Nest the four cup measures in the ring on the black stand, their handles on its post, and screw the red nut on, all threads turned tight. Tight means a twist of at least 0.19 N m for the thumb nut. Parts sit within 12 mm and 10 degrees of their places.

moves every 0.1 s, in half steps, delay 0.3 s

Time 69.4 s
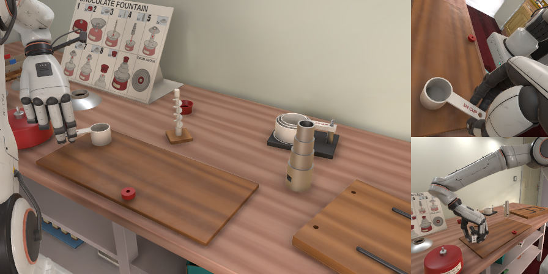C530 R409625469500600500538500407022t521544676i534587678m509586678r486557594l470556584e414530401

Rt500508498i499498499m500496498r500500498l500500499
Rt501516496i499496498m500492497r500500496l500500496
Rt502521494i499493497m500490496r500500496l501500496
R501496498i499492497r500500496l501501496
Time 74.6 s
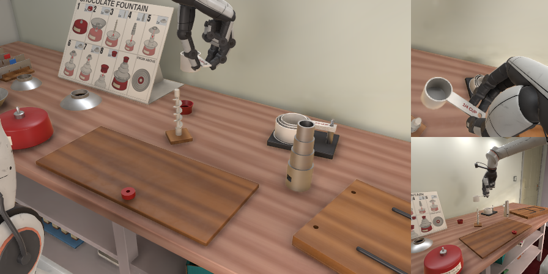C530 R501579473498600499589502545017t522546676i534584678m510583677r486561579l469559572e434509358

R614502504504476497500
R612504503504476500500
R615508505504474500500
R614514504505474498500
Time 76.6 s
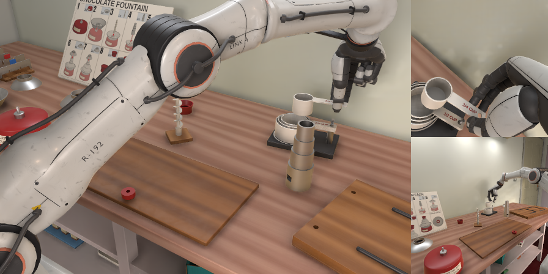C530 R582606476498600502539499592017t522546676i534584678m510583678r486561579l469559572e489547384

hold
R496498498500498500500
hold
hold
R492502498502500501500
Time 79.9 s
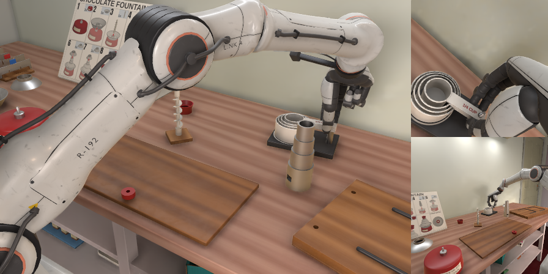C530 R577620475497600503537498593023t522542676i534588678m510586678r486561579l469559572e487544383

Rr500496506l501499507
R498490499i499500500r500499507l501499506
R498480499
R499468497r500501505l501500503
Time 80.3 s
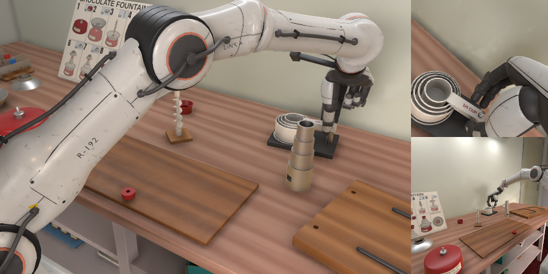C530 R577620475497600503537498593035t522538676i534595678m510595678r486558586l469556578e487544383

R499456497
R501432498l500500501
R498418499
R498442499
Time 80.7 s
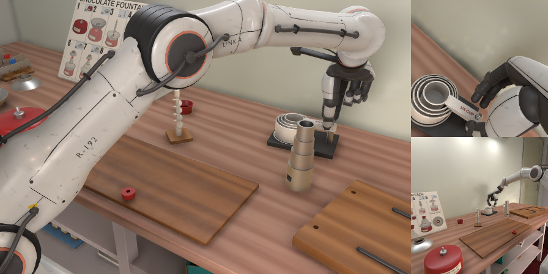C530 R577616475497600504537498593035t522538676i533595678m510595678r486557593l470556584e486543383

R498480499
hold
hold
R493484496502492496500t500496500i500503500m499504500
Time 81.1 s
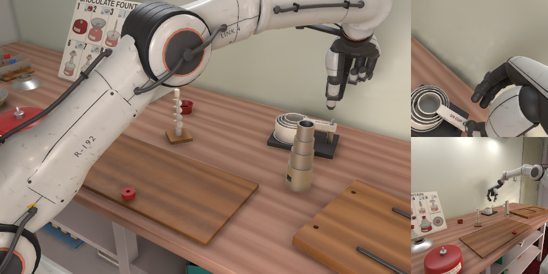C530 R578603475498600504537497593035t522538676i533595678m510595678r486557594l469556585e486542382

R488470493507482492500i500504500
R482456491510476485500
R478452486509472482500t500498500
R470448484509470482500i500501500
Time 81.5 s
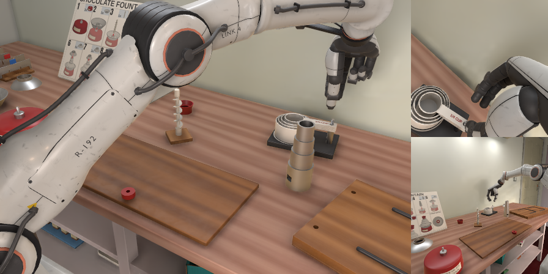C530 R577601475499600504533496594038t522537676i533596678m509597678r486557594l469556585e486542382

R465452481509470482500
R460460481507468483500
R457464479505468482500
R455470478503470481500
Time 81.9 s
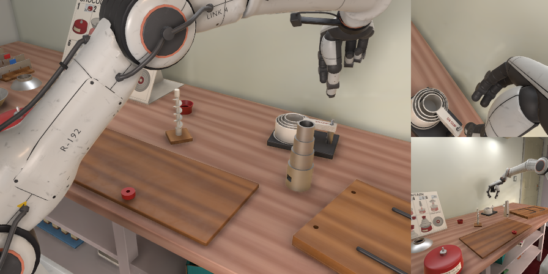C530 R573591473511599513512486598043t521534676i533599678m509599678r486557594l469556585e481534377

R452474474503470481500
R450480475502470483500
R450484475501470482500
R446486473501468480500
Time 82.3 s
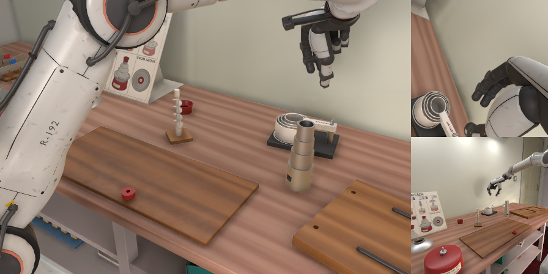C530 R564584469522595521486482597044t521534676i533599678m509599678r486557594l469556585e473525371

R444488472501470480500
R441492470499470481500
R437494469497470480500
R430496465499468481500
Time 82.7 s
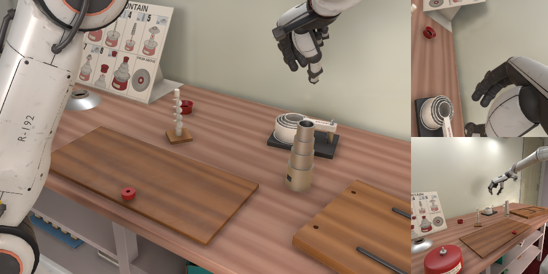C530 R554581464532590529462484591044t521534676i533599678m509599678r486557594l469556585e464519365

R422498460498468483500
R413498455496468486500
R405500453495470488500
R402500450493474492500
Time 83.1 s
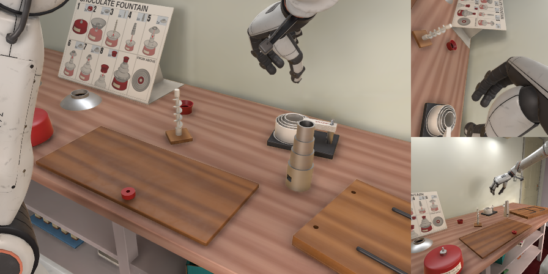C530 R540579458539584537440492580044t521534676i533599678m509599678r486557594l469556585e453513358

R400500449493476496500
R399498450491478500500
R403500452489480503500
R401500451488482505500
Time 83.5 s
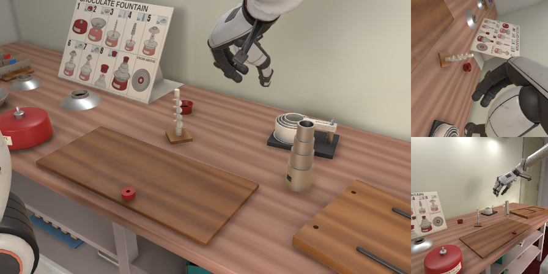C530 R520579448539581543425501566044t521534676i533599678m509599678r486557594l469556585e438509350

R403500452487484507500
R402504454485488510500
R406510456483492516500
R409522458478494520500
